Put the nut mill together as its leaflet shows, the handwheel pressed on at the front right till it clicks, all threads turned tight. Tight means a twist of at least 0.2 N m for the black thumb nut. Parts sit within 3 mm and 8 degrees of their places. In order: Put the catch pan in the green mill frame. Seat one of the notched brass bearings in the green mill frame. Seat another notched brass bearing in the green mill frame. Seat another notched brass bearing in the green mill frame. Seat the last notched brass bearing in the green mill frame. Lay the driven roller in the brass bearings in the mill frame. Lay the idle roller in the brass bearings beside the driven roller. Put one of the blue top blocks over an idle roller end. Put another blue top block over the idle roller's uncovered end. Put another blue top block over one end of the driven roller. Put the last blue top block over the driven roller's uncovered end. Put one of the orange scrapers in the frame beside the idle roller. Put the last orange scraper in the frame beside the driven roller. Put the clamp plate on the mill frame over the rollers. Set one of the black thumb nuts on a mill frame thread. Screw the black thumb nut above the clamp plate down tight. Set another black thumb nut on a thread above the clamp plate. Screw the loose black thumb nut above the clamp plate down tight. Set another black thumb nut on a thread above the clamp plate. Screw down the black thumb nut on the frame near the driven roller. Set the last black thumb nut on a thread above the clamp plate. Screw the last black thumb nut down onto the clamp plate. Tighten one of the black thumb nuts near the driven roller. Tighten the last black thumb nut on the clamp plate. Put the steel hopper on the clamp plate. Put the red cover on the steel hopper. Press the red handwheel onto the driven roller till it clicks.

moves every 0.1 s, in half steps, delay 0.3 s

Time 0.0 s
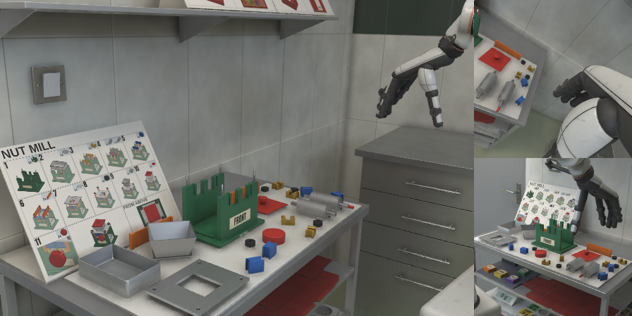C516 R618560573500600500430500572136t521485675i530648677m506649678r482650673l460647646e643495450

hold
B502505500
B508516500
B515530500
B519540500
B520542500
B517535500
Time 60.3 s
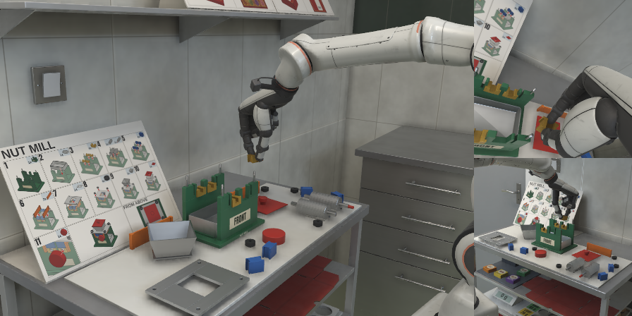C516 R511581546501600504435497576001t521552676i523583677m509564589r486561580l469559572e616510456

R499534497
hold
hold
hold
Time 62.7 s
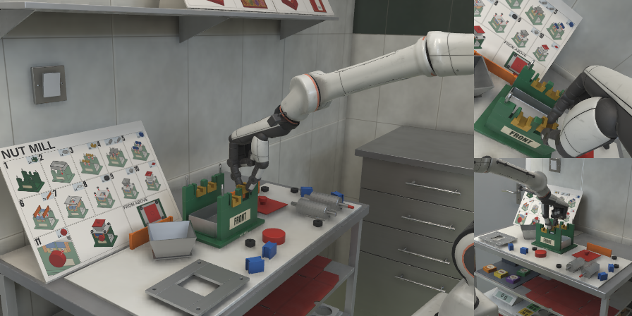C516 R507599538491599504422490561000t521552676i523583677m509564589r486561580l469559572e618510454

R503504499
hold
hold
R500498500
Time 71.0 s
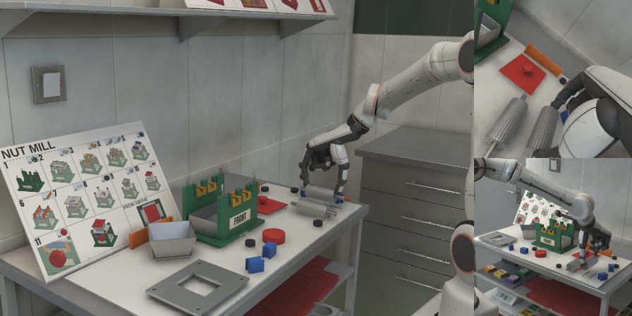C516 R560609579499600500419499558053t521516677i523618678m509562594r486558584l470558576e616512469

R401432449498500499500m500501497r499502498l500501498
R402434448498500499500
R400432447498498499500
R401432449496498499500m500501500r500502499
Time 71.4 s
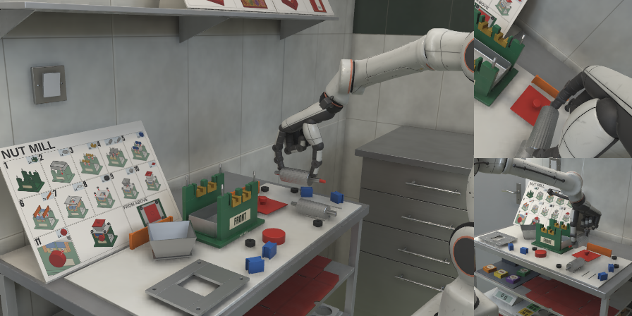C516 R539594568502600499419502558053t521516677i523618678m509563590r486559581l469559573e615511463

R401436449
R400446447498500499500
R398460446498500499500
R405500451496500499500
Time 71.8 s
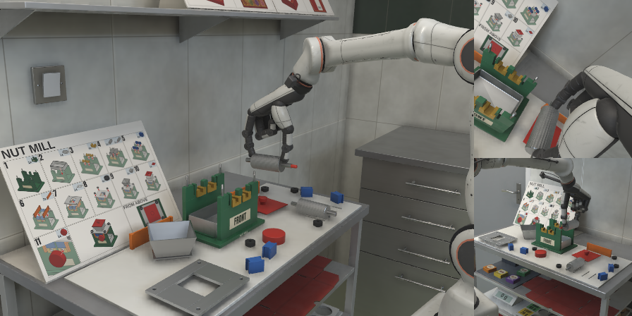C516 R517581557504600498419505558054t521516677i523618678m509564589r486561580l469560572e611512464

R421540461496500499500
R455558477
R484548490499498502500
R503524499
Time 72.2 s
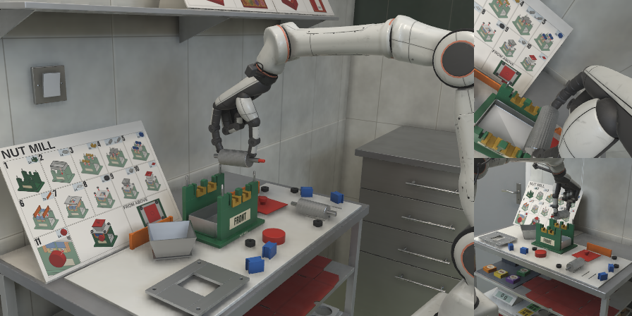C516 R497582547507600496419508558054t522516677i523618678m509564589r486561579l469559572e602514468

R504504499499500502500
hold
hold
R504492501
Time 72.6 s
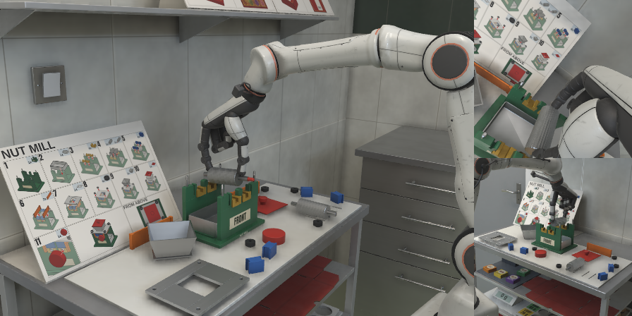C516 R494590546507600495419508558054t522516677i523618678m509564589r486561579l469559572e600514469

hold
R504492501
R506492502t504542492i502458492
hold
hold
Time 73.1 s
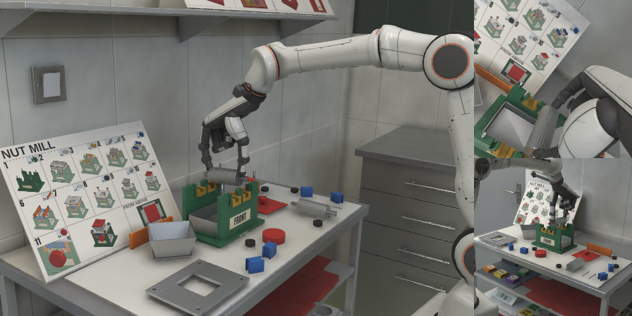C516 R494590546507600495419508558054t522516677i523618678m509564589r486561580l469559572e600514469

hold
R502494501500498500500
R502496501
R502502501500498500500
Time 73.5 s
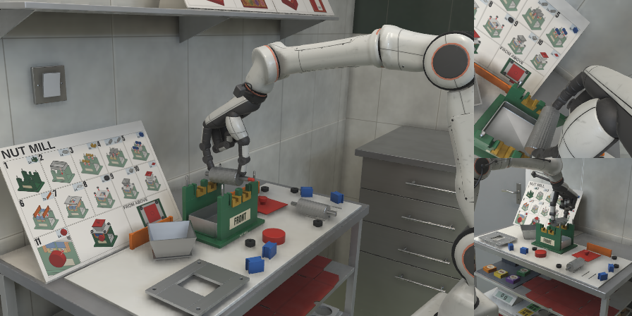C516 R495590546507600495419508558054t523516677i520618678m509564589r486561579l469559572e601514469

R500506500498498499500t501543492
R499506502
R499504504500498500500
R500504500502500501500
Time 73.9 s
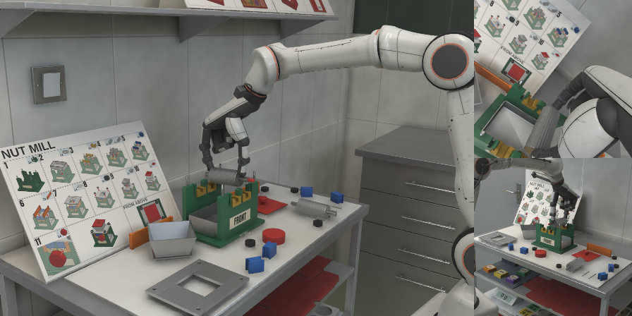C516 R495591546507600495418509557054t523516677i520618678m509564589r486561580l469559572e600515469

R503506499503500503500
R505502498504500506500
R508500496504500506500
R508498496505500508500
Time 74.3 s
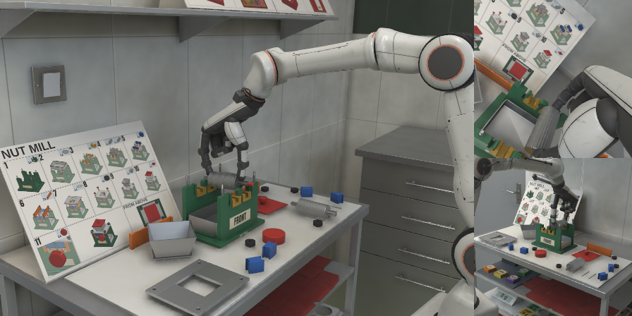C516 R494594547507600495418509556054t523515677i520617678m509564589r486561580l469559572e600515470

R508498496505500508500
R508500496504500506500t500543492i505458492
R506504496504500506500
R505506498
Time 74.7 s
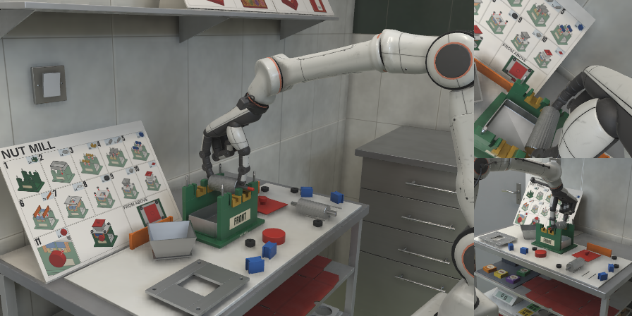C516 R495596546502600499417502556054t523516677i520618678m509564589r486561579l469559572e603513467

R505508498
R502504501
hold
hold
